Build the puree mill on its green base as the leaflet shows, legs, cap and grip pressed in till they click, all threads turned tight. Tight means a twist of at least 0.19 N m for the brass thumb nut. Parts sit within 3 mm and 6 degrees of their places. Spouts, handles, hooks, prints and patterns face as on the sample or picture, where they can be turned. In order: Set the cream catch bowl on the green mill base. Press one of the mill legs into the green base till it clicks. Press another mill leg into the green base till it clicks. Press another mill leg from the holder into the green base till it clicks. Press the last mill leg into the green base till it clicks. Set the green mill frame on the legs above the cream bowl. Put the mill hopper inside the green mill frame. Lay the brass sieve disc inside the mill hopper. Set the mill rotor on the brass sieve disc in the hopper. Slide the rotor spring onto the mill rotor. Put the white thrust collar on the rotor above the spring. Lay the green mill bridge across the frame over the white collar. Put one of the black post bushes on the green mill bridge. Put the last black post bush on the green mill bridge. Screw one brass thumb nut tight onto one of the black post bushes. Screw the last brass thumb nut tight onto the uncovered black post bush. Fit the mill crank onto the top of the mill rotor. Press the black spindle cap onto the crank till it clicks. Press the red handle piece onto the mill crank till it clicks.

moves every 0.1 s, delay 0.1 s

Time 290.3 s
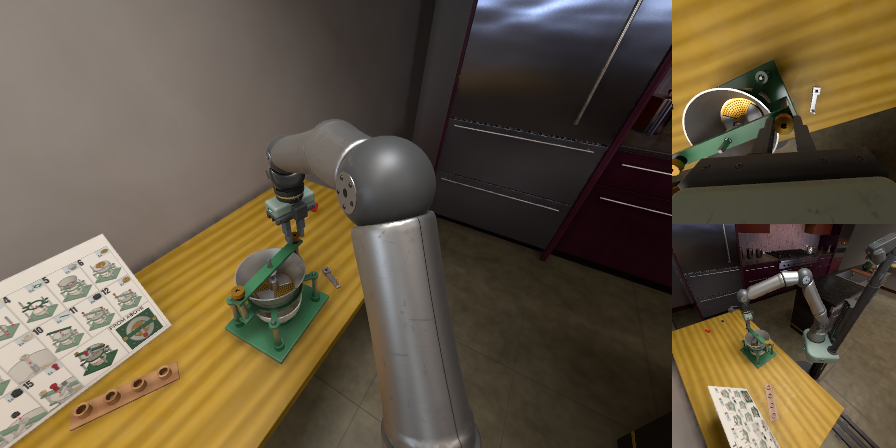C539 R475626389500600500571500570026e514540312

R500500500500450500500
R500500500500446500500
R500500500500445500500e513503507
R500500500500446500500
R501500500500446500500
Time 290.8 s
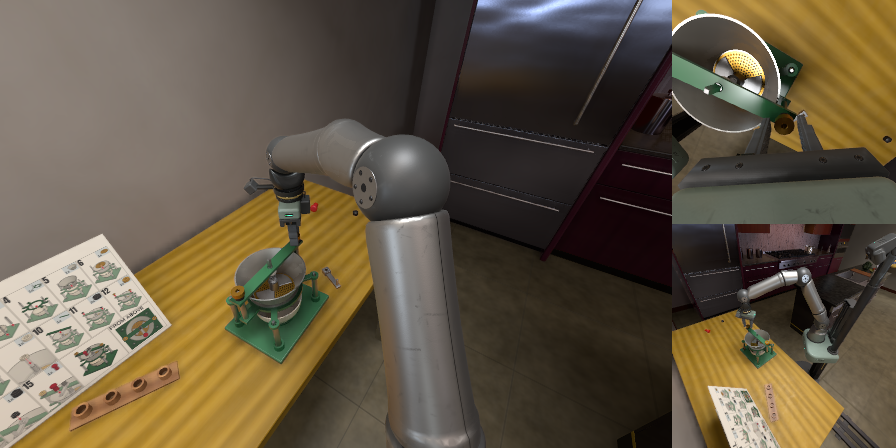C539 R475625389500600500484500599037e519540314

R500500500500446500500
R500501500499446500500
R500500500500446500500e512505509
R499500500500446500500
R500500500500446500500
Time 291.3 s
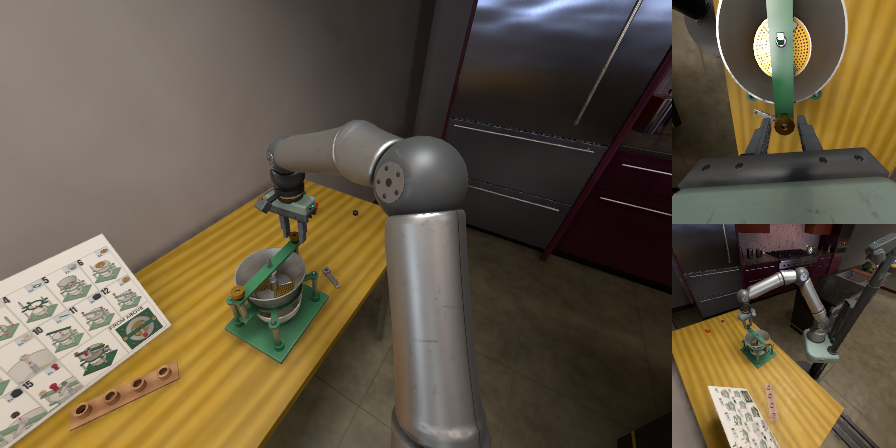C539 R475625389500600500411500545037e525542318

R500500500500445500500
R500500500500445500500e513507509
R500501500500446500500
R500500500500446500500
R500500500500446500500
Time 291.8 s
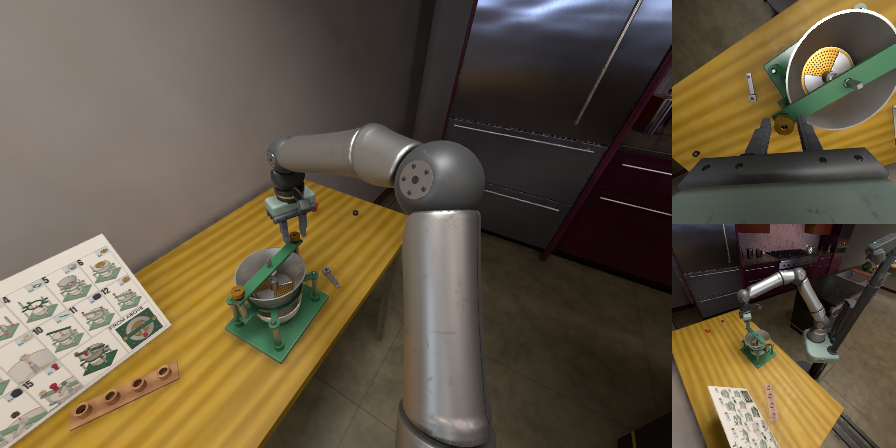C539 R475625389500600500416500446037e532545322

R500500500500446500500e514510511
R500500500500446500500
R500500500500446500500
R500500500500446500500e512512511
R500501500500446500500
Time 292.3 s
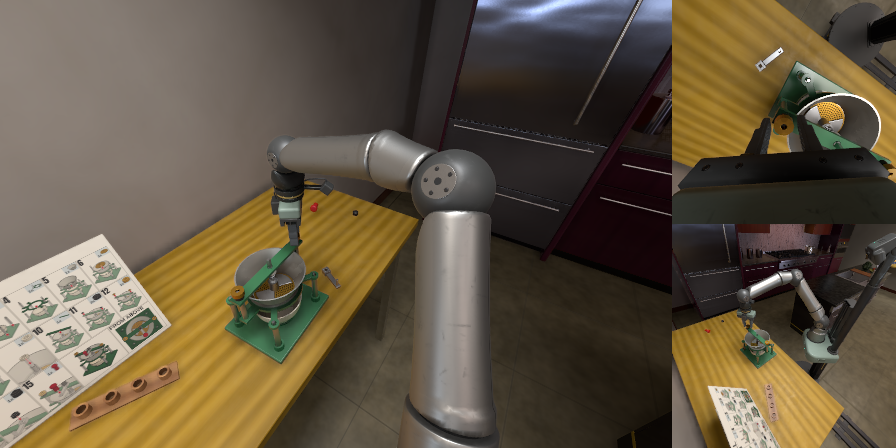C539 R475625389500600500516500401037e539550327

R500501500500446500500
R500500500500446500500e512514511
R500500500500445500500
R501500500500446500500
R499500500501446500500e510516510
